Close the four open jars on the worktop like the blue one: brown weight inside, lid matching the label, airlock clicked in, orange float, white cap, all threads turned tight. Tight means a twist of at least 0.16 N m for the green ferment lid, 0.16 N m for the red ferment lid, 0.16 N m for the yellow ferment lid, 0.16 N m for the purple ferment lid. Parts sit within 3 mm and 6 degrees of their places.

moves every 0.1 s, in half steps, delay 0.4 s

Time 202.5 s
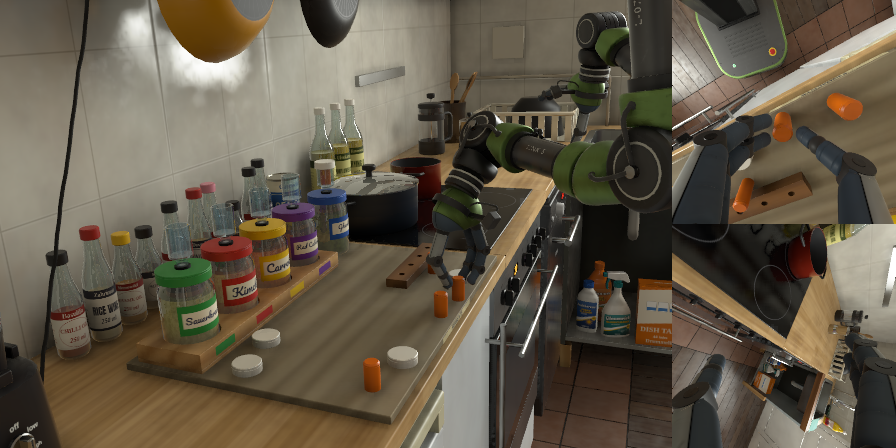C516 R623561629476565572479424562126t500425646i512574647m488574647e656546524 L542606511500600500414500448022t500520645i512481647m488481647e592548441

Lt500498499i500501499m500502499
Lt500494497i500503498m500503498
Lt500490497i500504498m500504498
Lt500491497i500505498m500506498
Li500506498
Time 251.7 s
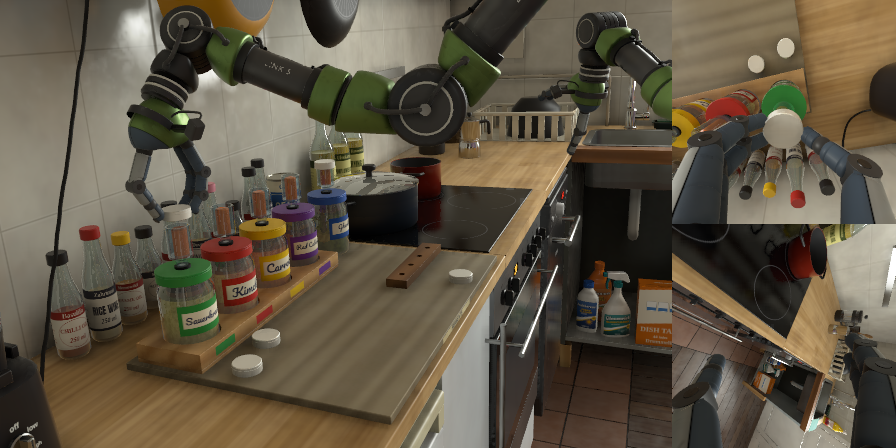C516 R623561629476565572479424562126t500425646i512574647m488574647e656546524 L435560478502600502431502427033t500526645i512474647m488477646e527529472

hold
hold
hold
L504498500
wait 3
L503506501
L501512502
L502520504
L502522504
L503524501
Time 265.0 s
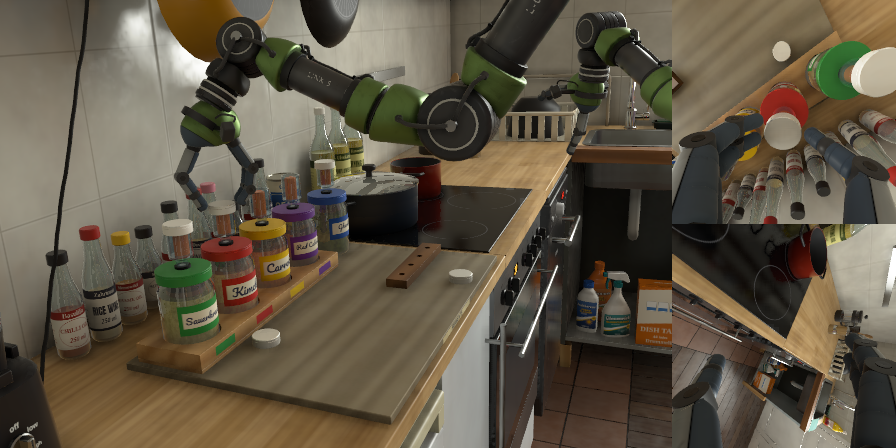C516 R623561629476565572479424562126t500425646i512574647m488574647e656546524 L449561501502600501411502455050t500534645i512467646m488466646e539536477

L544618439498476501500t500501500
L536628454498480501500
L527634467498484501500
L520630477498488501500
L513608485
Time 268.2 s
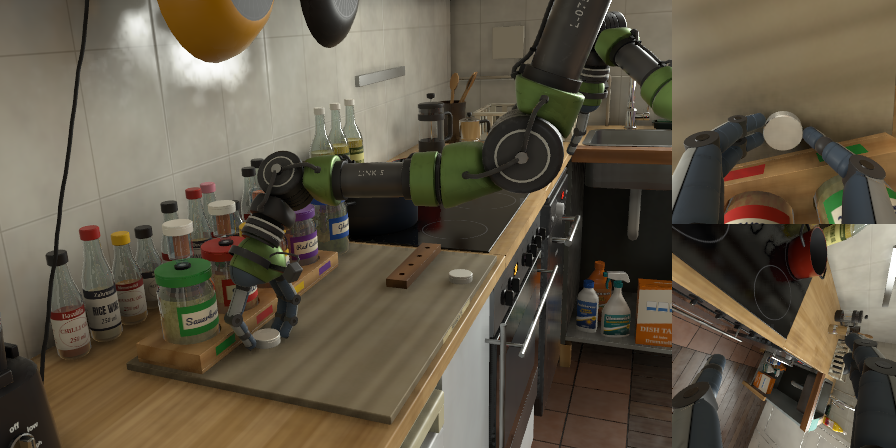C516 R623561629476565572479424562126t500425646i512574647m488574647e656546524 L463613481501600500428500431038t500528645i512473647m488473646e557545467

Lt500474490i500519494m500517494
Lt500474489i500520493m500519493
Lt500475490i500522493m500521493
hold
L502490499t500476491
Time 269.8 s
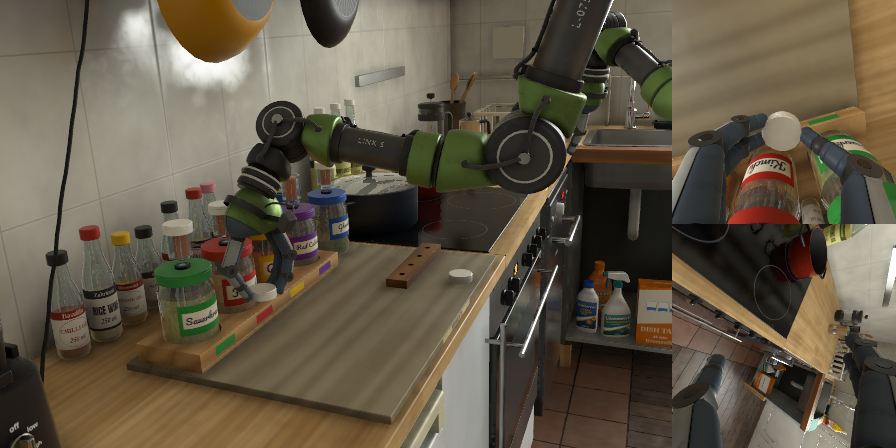C516 R623561629476565572479424562126t500425646i512574647m488574647e656546524 L463586484500600500423500436033t500525644i512475646m488474646e557545468

L496400599501540497500
L494422614502544499500
L492446623502548499500
L492472628502548499500
L493494625502550499500
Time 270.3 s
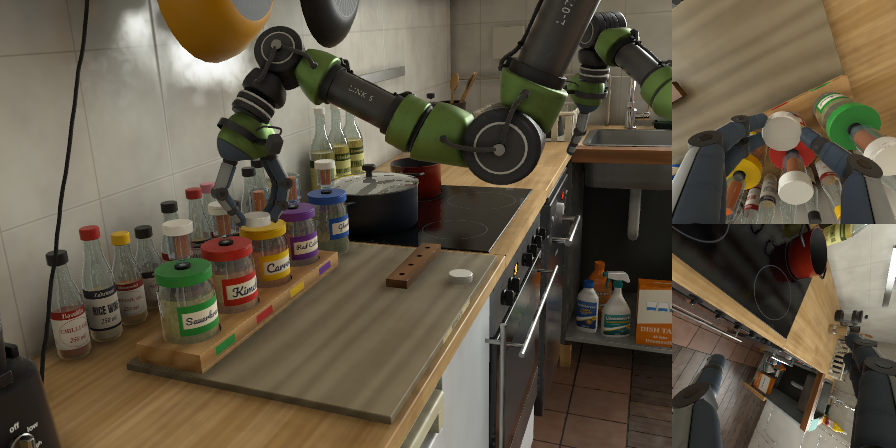C516 R623561629476565572479424562126t500425646i512574647m488574647e656546524 L462564495501600500413501450033t500525644i512475646m488474646e549541474

L495512615502548499500
L498522592502542499500
L499522563502534499500
L501518535502522499500
L500510513501512502500
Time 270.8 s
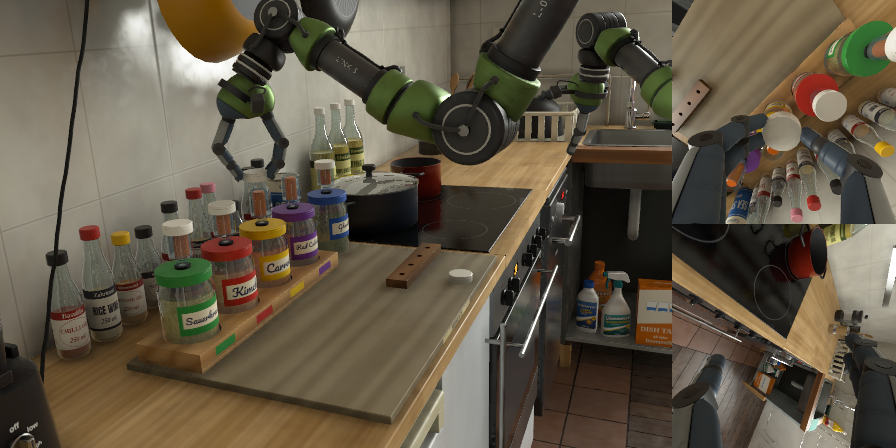C516 R623561629476565572479424562126t500425646i512574647m488574647e656546524 L460556518502600500402502480033t500525644i512475646m488474646e544537483

hold
L502500499
hold
hold
hold
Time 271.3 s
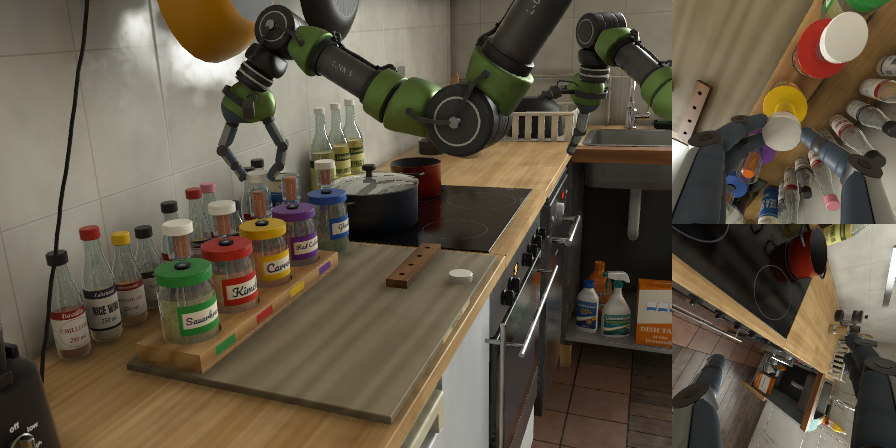C516 R623561629476565572479424562126t500425646i512574647m488574647e656546524 L459560529502600500400502498033t500525644i512475646m488474646e543536485

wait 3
L501506497
L499514498501500497500
L498522496
L499524498
L501524497t500477492m500522493
L503524496
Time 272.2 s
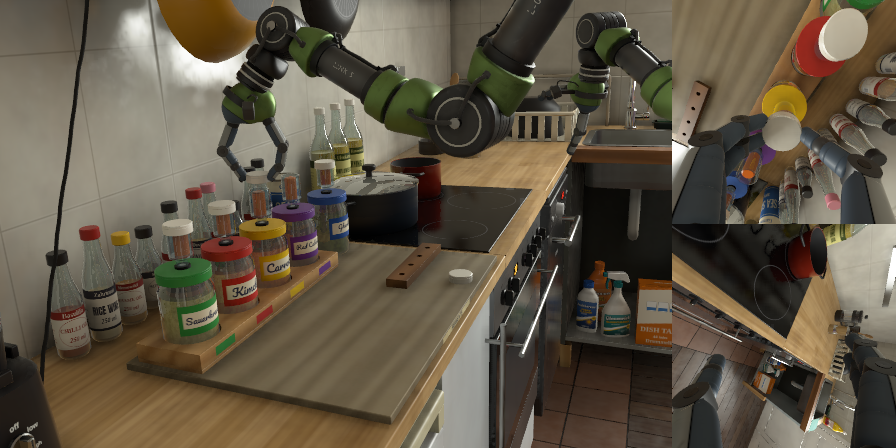C516 R623561629476565572479424562126t500425646i512574647m488574647e656546524 L459560529502600500400502499033t500525644i512475646m488474646e544536485

L503522496
L504524498
L505526497
L503528496
L503526496
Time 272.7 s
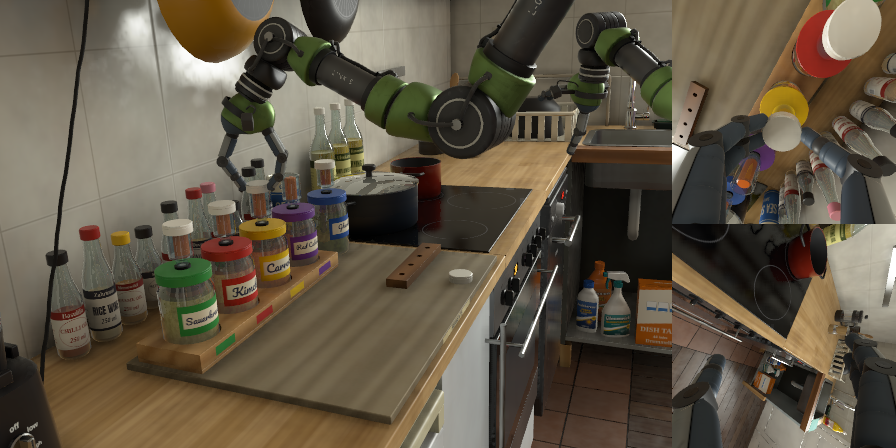C516 R623561629476565572479424562126t500425646i512574647m488574647e656546524 L459564529503600500400503499033t500525644i512475646m488474646e544536485

hold
Lt500475490i500521493m500520494
hold
hold
hold
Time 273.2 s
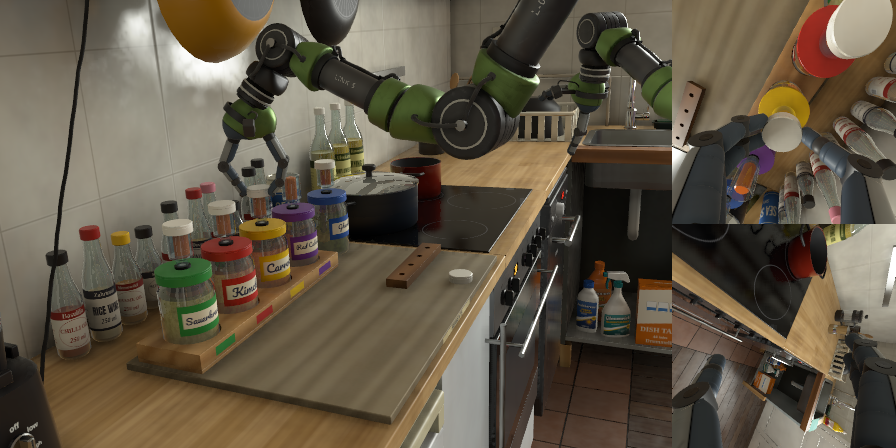C516 R624561629476565572479424562126t500425646i512574647m488574647e656546524 L459566529502600501400502499033t500525644i512475646m488475646e544537484

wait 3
L505508496t500487496i500511497m500510497
L505498496t500499500i500501500m500501500
L503496496t500501500i500499500m500499500
L503494496t500502500i500497500m500497500
L503482496t500503500i500496500m500496500
L507466497t500506500i500493500m500494500
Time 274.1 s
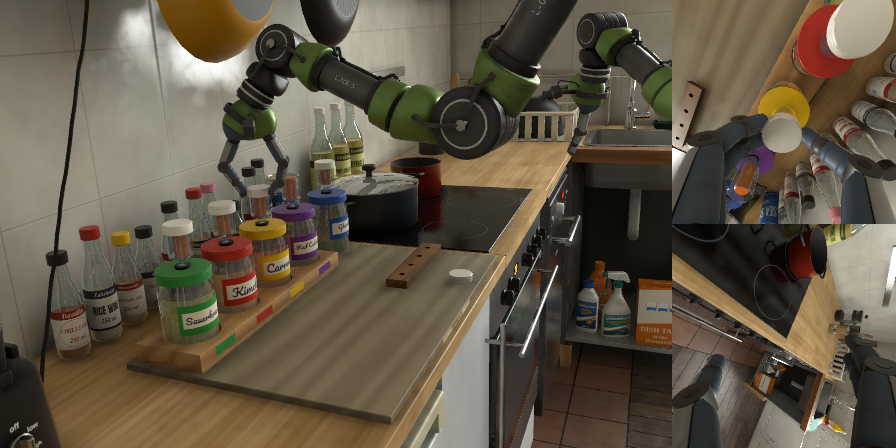C516 R624562629476565572479424562126t500425646i512574647m488574647e656546524 L459566529503600501400503499034t500526644i512474646m488474646e544537484

L530448499t500507501
L559442503
L595462503500502500500m500498501
L620490505
L635520504500502500500
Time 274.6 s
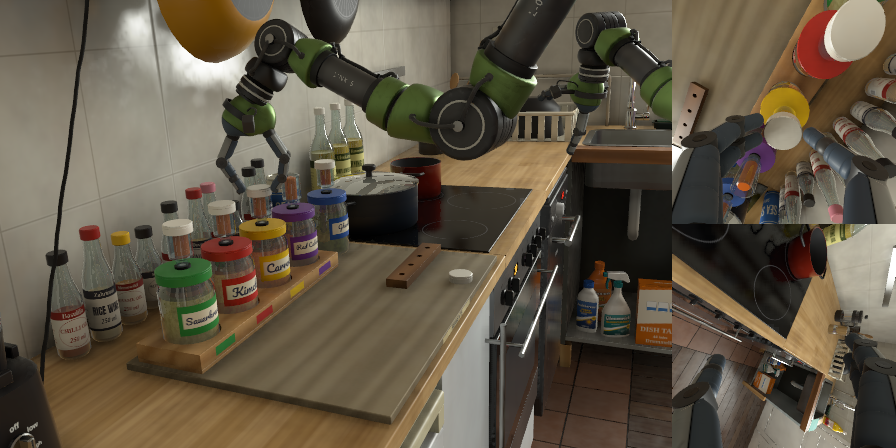C516 R623561629476565572479424562126t500425646i512574647m488574647e656546524 L460563528503600500400503499047t500532644i512468646m488467646e544537485

L639536504
L639548504
L638554505500502500500
L635560504
L633564505
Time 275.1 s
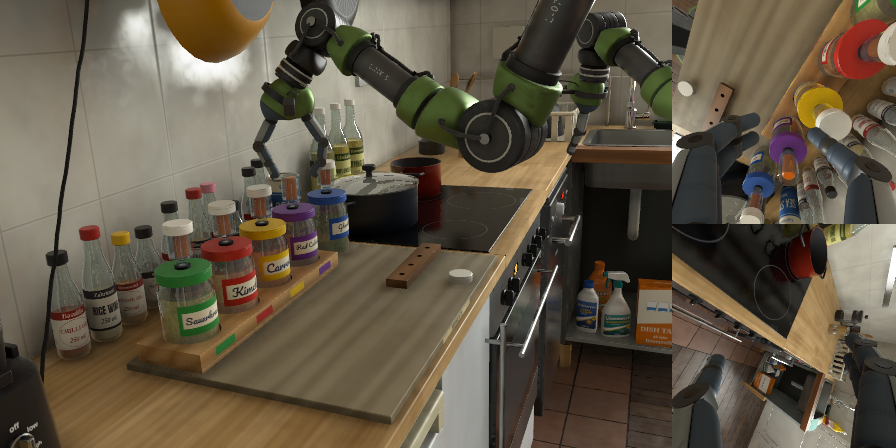C516 R623561629476565572479424562126t500425646i512574647m488574647e656546524 L481561530502600501400502499052t500535645i512466646m488465647e558543480

L631566504500500500500
L630568502
L630570502
L628574503500502500500
L625576502
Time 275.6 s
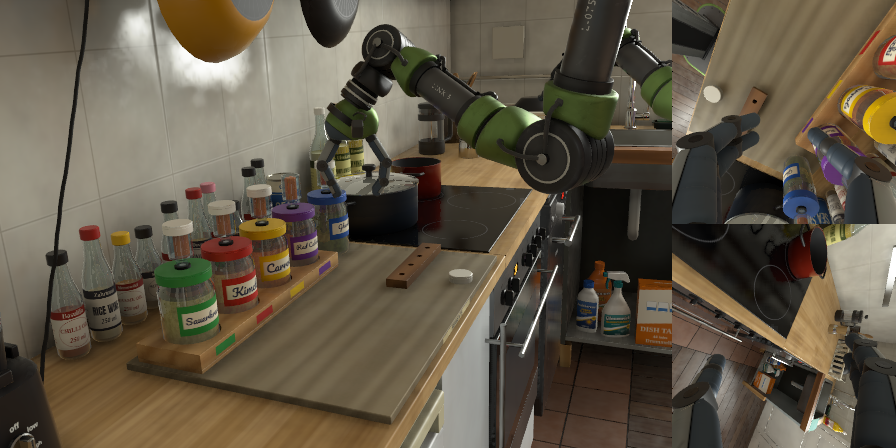C516 R623561629476565572479424562126t500425646i512574647m488574647e656546524 L510573531501600500400501500052t500535645i512466646m488465647e575548469

L623580503
L616582502
L607582502500500500500
L583572502
L558556501
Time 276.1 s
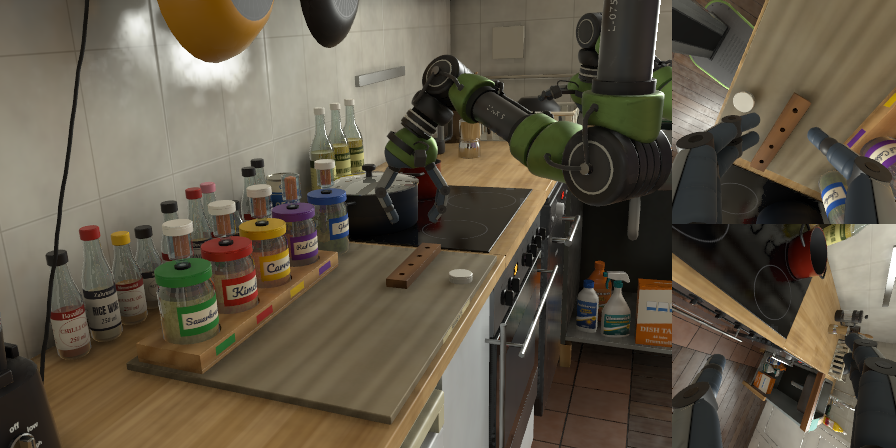C516 R623561629476565572479424562126t500425646i512574647m488574647e656546524 L534588532501600500400501501052t500535645i512466646m488465647e586550456

L533536500
hold
hold
hold
hold
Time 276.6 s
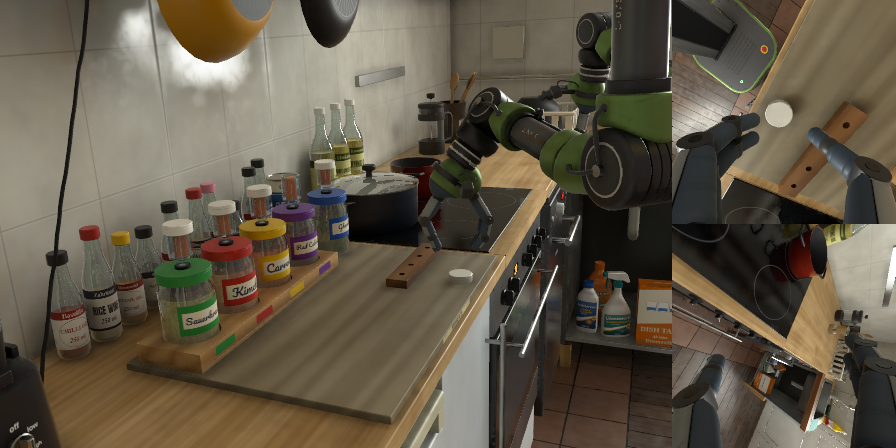C516 R623561629476565572479424562126t500425646i512574647m488574647e656546524 L547600533500600500400500501052t500535645i512466646m488465647e587549449

hold
hold
L499500498
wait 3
L499510498
L499522498501500502500
L498544501
L498560501
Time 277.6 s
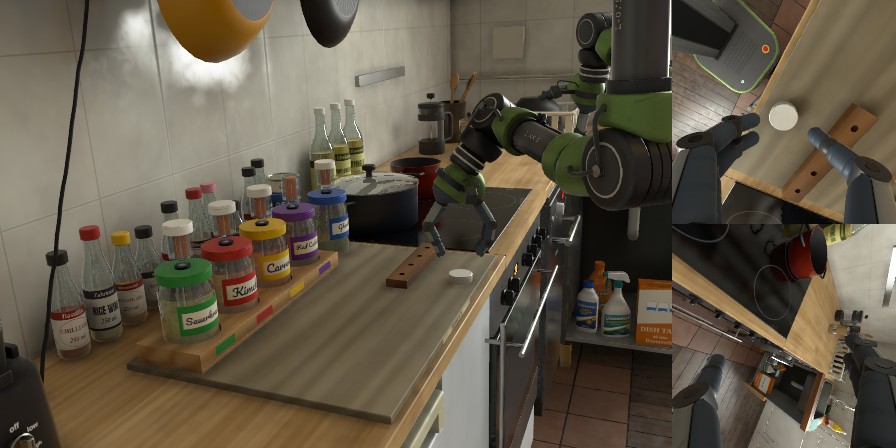C516 R623561629476565572479424562126t500425646i512574647m488574647e656546524 L547601533501600500400501501052t500535645i512466646m488465647e587549449

L498560501
L500550500
L501530497
L501516497
hold
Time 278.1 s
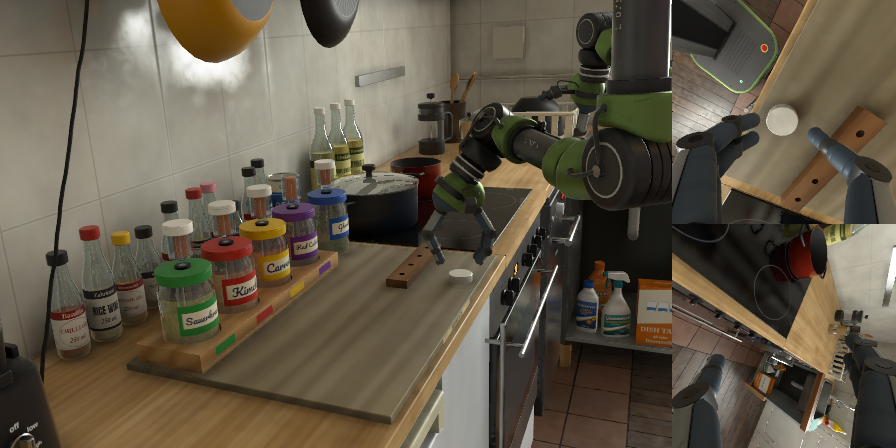C516 R623561629476565572479424562126t500425646i512574647m488574647e656546524 L547607533500600500400500501052t500535645i512466646m488465647e587549449

hold
hold
Lt500496501i500504501m500504500
Lm500505500
Lt500495500i500505500m500505500
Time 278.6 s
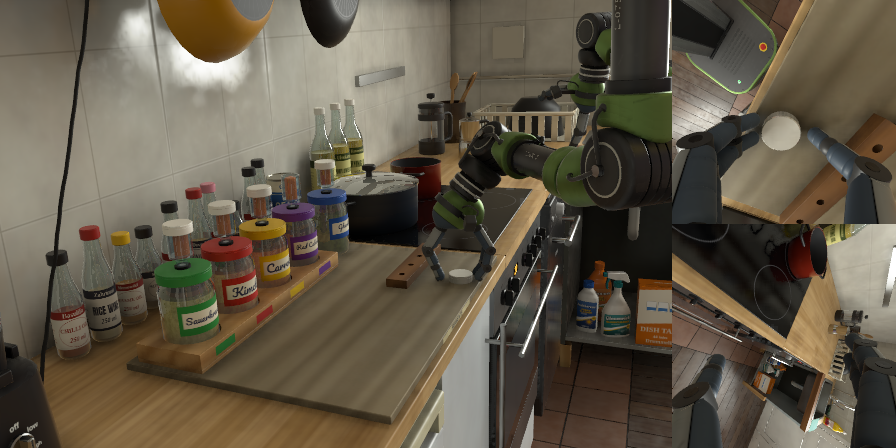C516 R623561629476565572479424562126t500425646i512574647m488574647e656546524 L547613533500600500400500501052t500535645i512466646m488465647e587549450

Lt500494500i500505500m500506500
Lt500494500i500506500m500506500
Lt500495500i500505500m500506500
Lt500499500i500505500m500501500
Lt500493498i500504499m500505499
Lt500483494i500511496m500512496
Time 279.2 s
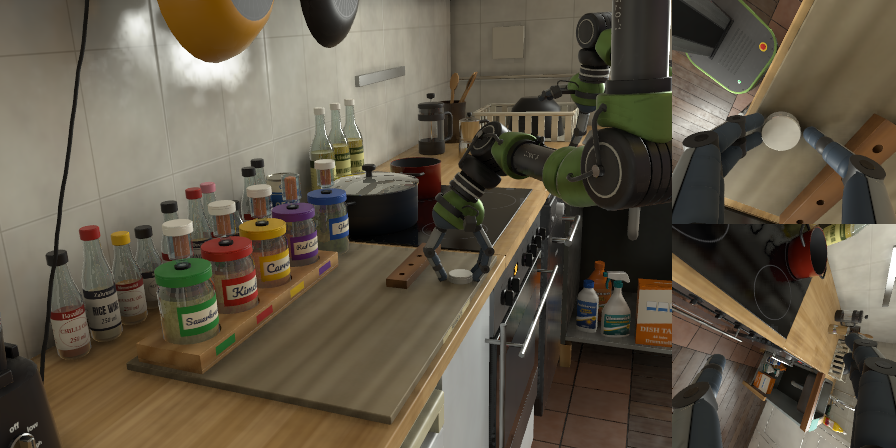C516 R623561629476565572479424562126t500425646i512574647m488574647e656546524 L547613533500600500400500501039t500528646i512472647m488471647e587549450

Lt500474489i500519493m500520493
Lt500473489i500521493m500522493
Lt500475490m500522493
L500496500
L498482501
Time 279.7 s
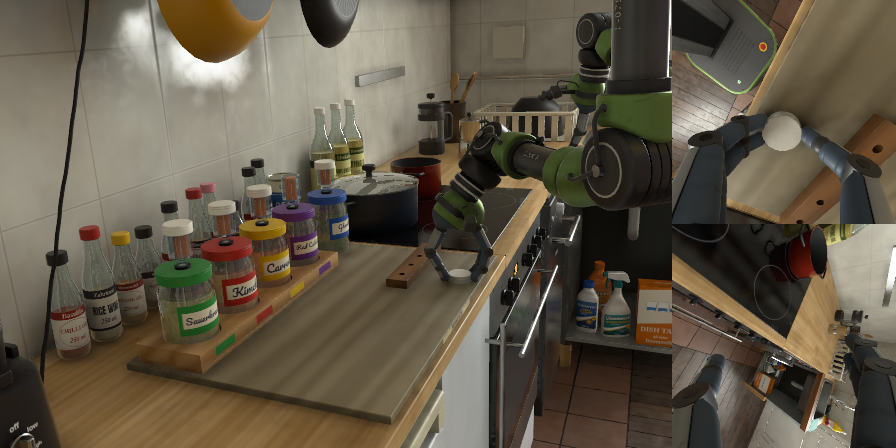C516 R623561629476565572479424562126t500425646i512574647m488574647e656546524 L547613533500600500400500501033t500525644i512474646m488474647e587549450

L494462501
L475432508500502500500
L452406512
L430390520
L411388523
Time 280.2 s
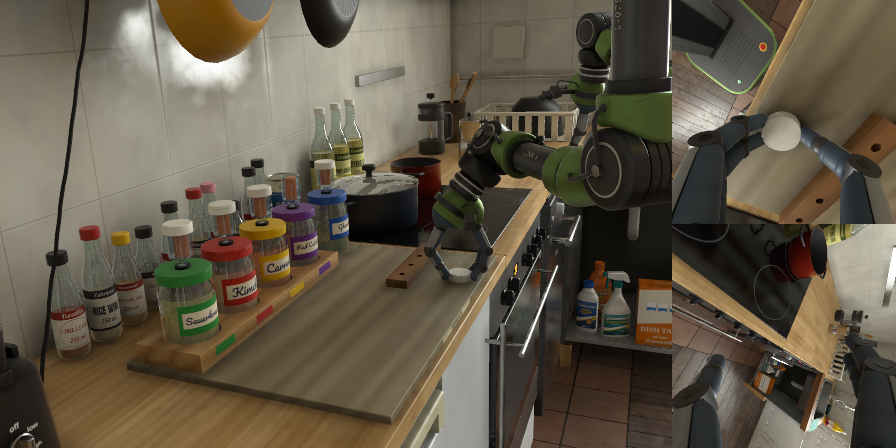C516 R623561629476565572479424562126t500425646i512574647m488574647e656546524 L547611533500600500400500501033t500525644i512474646m488474647e587549450

L400390528
L392394529
L386400530
L382402532500502500500
L380408531
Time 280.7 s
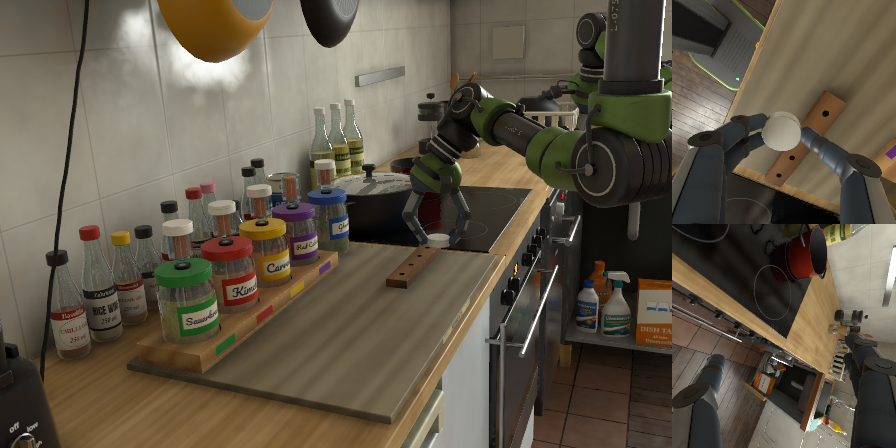C516 R623561629476565572479424562126t500425646i512574647m488574647e656546524 L532590538500600500400500502033t500524644i512474646m488474647e585550458

L378410532
L376416533
L372418533500500500500
L371424535
L366430535500502500500
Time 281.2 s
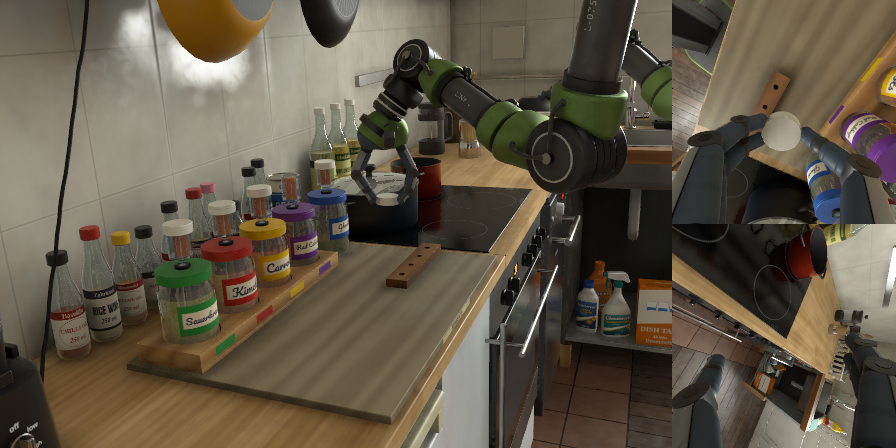C516 R623561629476565572479424562126t500425646i512574647m488574647e656546524 L509572544501600500400501503033t500524644i512474646m488474647e573547476

L366446535500502500500
L370462534
L398488527
L431510518500500500500
L466516507
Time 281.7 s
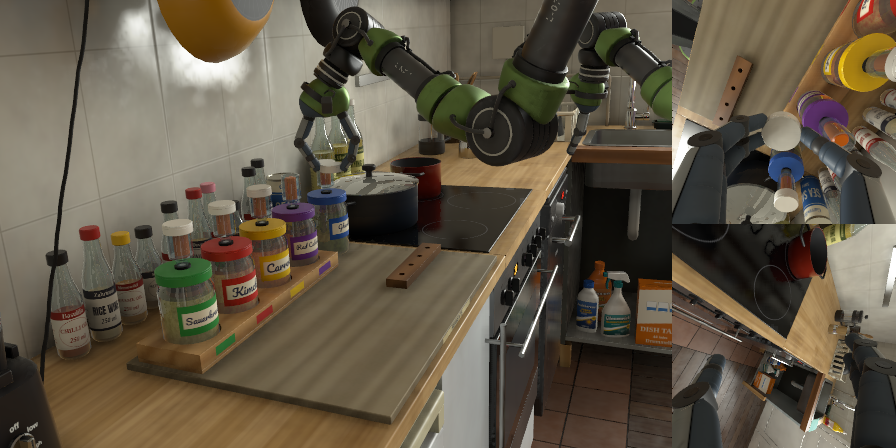C516 R623561629476565572479424562126t500425646i512574647m488574647e656546524 L483559551502600500400502503033t500524644i512474646m488474647e555539491

L486512502
hold
hold
hold
hold
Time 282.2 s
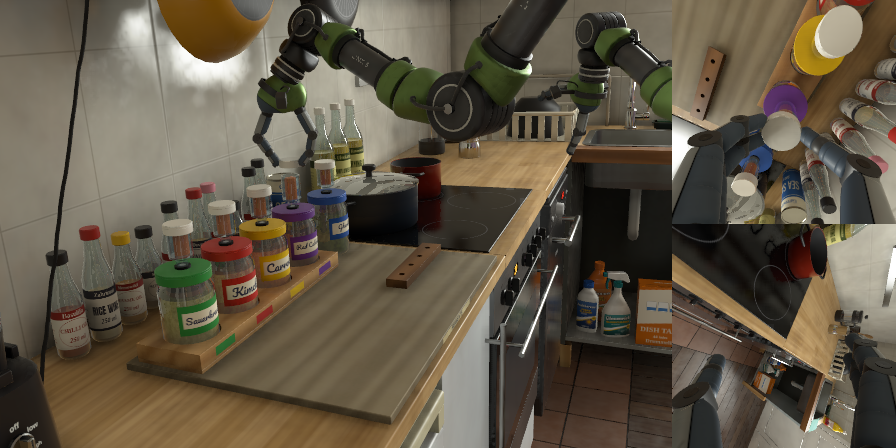C516 R623561629476565572479424562126t500425646i512574647m488574647e656546524 L471560554503600499400503504033t500524644i512474646m488474647e546532497

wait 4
L503498496
hold
L503498496
hold
hold
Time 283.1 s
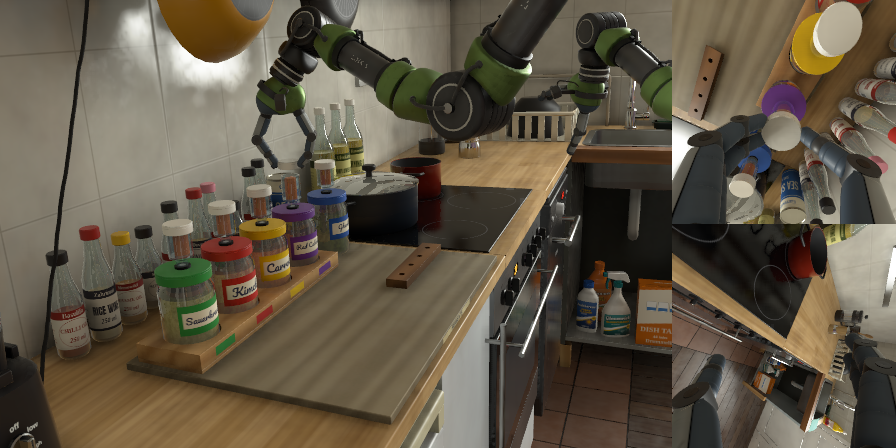C516 R623561629476565572479424562126t500425646i512574647m488574647e656546524 L471560554502600500400502504033t500524644i512474646m488474647e546532497

L501506497
L501514497
L501522497t500476491i500522492m500522492
L503526496
L503526496
L503524496
L503522496
L503524496
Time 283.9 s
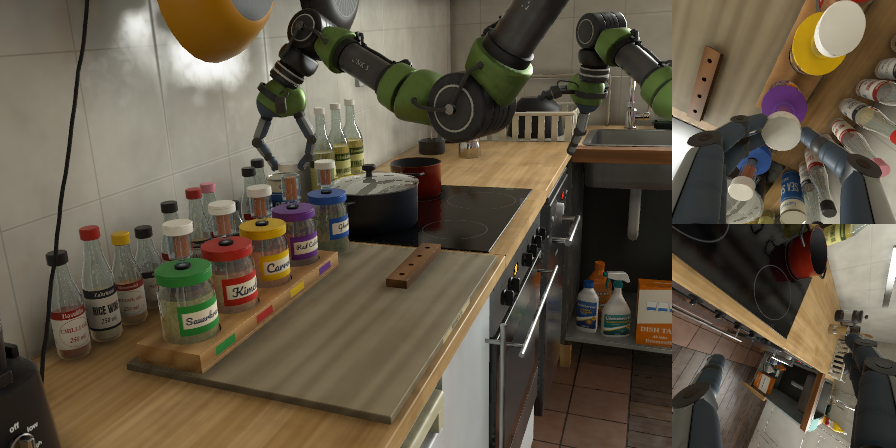C516 R623561629476565572479424562126t500425646i512574647m488574647e656546524 L471562554502600500400502503033t500525644i512474646m488474646e546533496

L503530496
L503530496
hold
L504522494
Lt500474490i500520494m500520494
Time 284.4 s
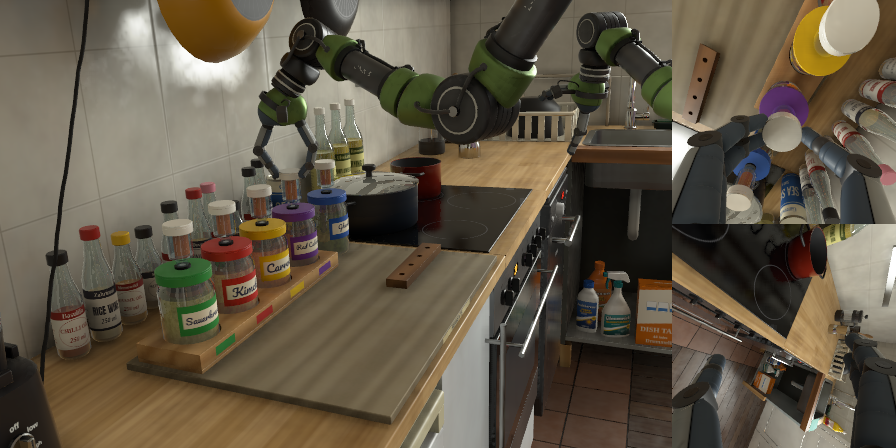C516 R624561629476565572479424562126t500425646i512574647m488574647e656546524 L471565554502600500400502504033t500525644i512475646m488474646e547534495

hold
L502520495499500498500
hold
hold
hold
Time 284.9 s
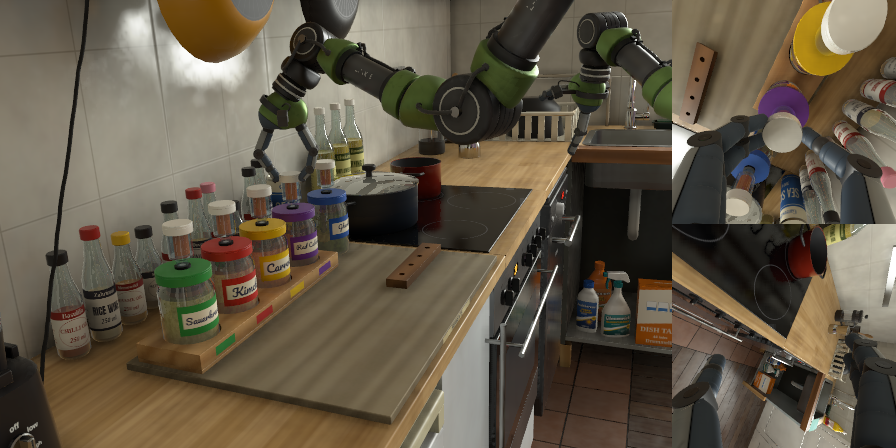C516 R624562629476565572479424562126t500425646i512574647m488574647e656546524 L471567554501600500400501504033t500525644i512475645m488475646e547534495

hold
L505508496t500487496i500510498m500510498
L504498494t500499500i500501500m500501500
L505496496t500501500i500499500m500499500
L502494495t500502500i500497500m500497500
L503482496t500503500i500496500m500497500
L505466493t500508500i500492500m500492500
L522450472501494502500t500513501i500489501m500489501
L542444444501488502500t500510501m500491501
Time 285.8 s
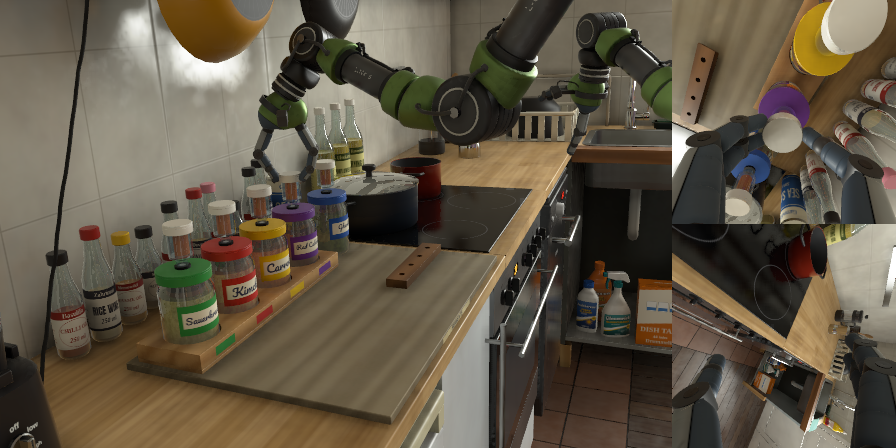C516 R623562629476565572479424562126t500425646i512574647m488574647e656546524 L471566554502600500400502504038t500528645i512473646m488472646e547534495

L564454416501484502500
L579466396500482500500
L587478385500482500500
L589484380500482500500
L591490379498484501500
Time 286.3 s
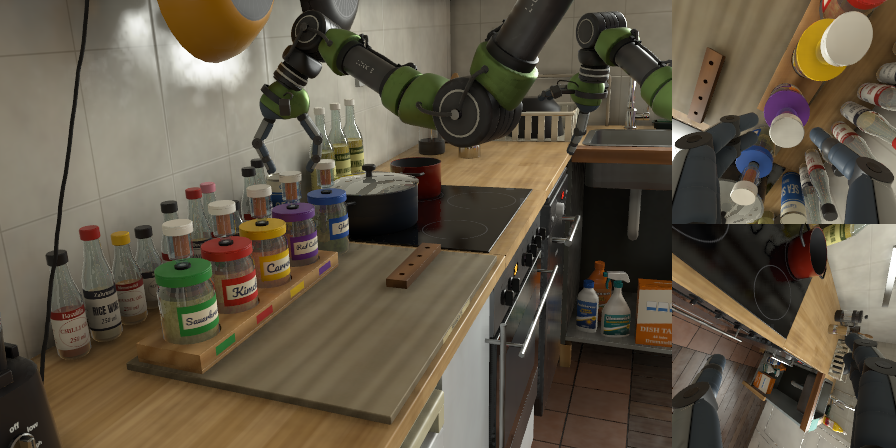C516 R623561629476565572479424562126t500425646i512574647m488574647e656546524 L476559548501600501400501499061t500540646i512462647m488461647e550536492

L591496379498484501500
L590500382498482501500
L584504389498482501500
L570510409498484501500
L550512434497488499500
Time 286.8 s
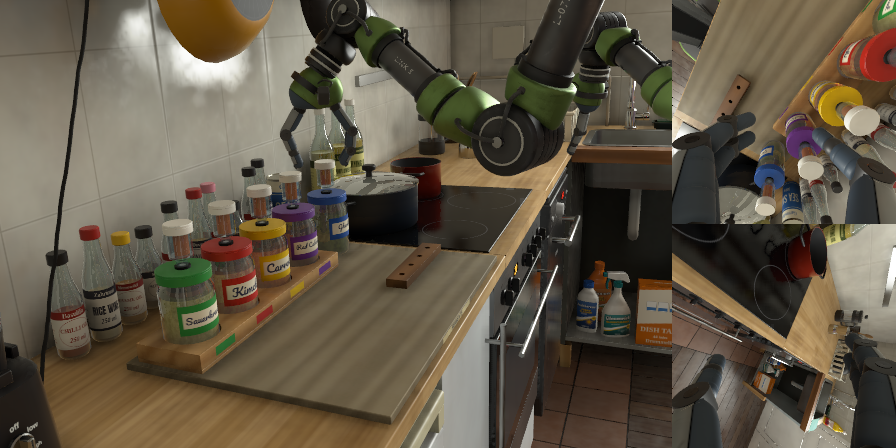C516 R623561629476565572479424562126t500425646i512574647m488574647e656546524 L491555528500600501401500489062t500540646i512461647m488461647e564545478

L529510459499492498500
hold
hold
hold
hold
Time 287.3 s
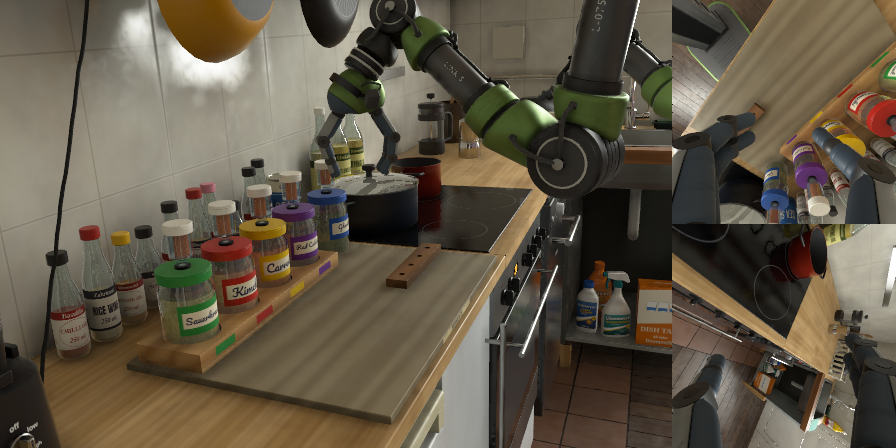C516 R623561629476565572479424562126t500425646i512574647m488574647e656546524 L505557510499600500402499479062t500540646i512461647m488461647e577549466

hold
hold
hold
hold
L502500499
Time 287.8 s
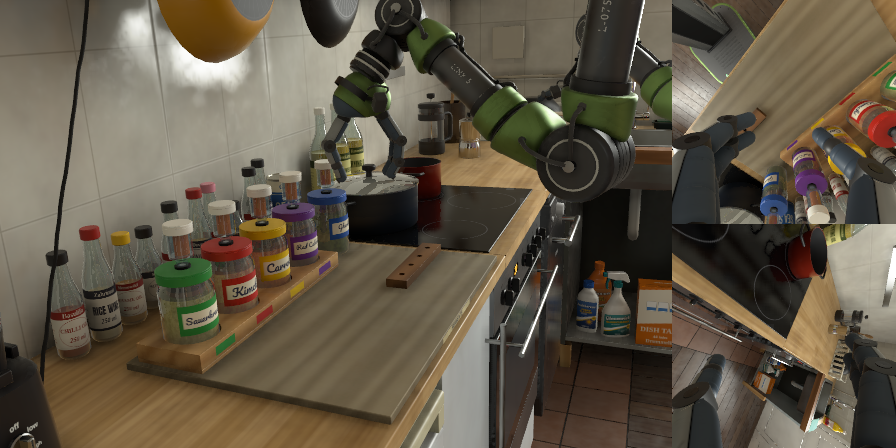C516 R623561629476565572479424562126t500425646i512574647m488574647e656546524 L506557509500600500403500477062t500540646i512461647m488461647e577549465

hold
hold
hold
hold
hold
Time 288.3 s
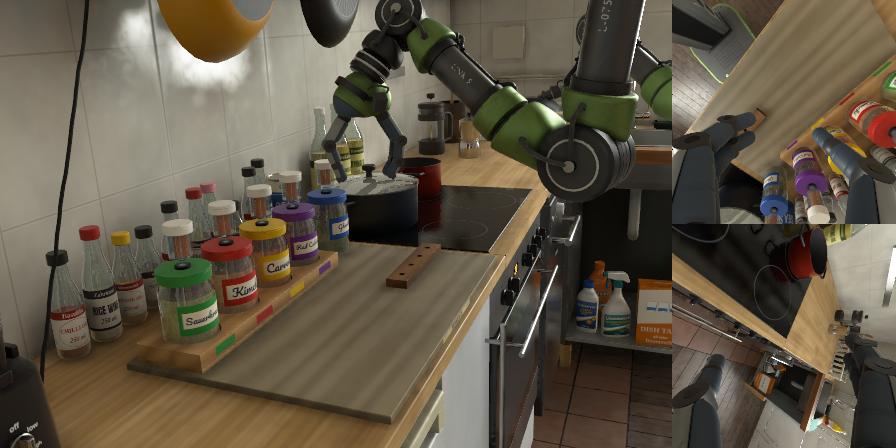C516 R623561629476565572479424562126t500425646i512574647m488574647e656546524 L506557509500600500403500478062t500540646i512461647m488461647e577549465

hold
hold
hold
hold
hold
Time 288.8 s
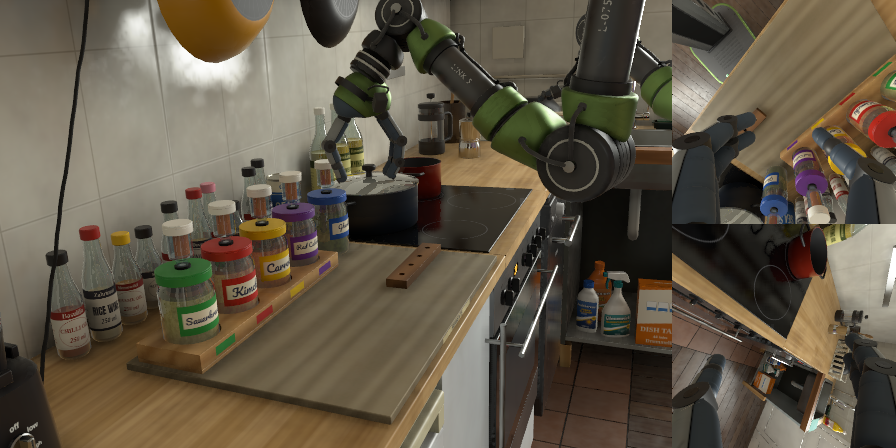C516 R623561629476565572479424562126t500425646i512574647m488574647e656546524 L506557509500600500403500478062t500540646i512461647m488461647e577549465

done
